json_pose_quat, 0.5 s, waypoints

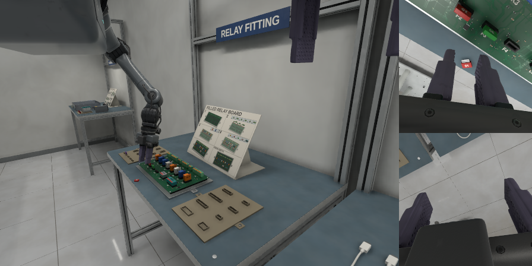R 329 -359 462, 0 0 -100, 0 -100 0, 94. L 165 405 69, -23 -8 -97, 63 -77 -9, 28. Base. Camera 115 -525 443, 31 91 -28, 94 -34 -4
{"right": {"position": [0.329, -0.359, 0.462], "rotation": [0.001, -1.000, 0.000, 0.000], "gripper": 0.094}, "left": {"position": [0.165, 0.405, 0.069], "rotation": [0.003, -0.932, -0.341, 0.125], "gripper": 0.028}, "base": [0.000, 0.000, 0.000]}

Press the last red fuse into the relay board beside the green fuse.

{"right": {"position": [0.329, -0.360, 0.463], "rotation": [0.000, -1.000, 0.000, 0.000]}, "left": {"position": [0.117, 0.360, 0.033], "rotation": [0.000, -0.846, -0.532, 0.003]}}
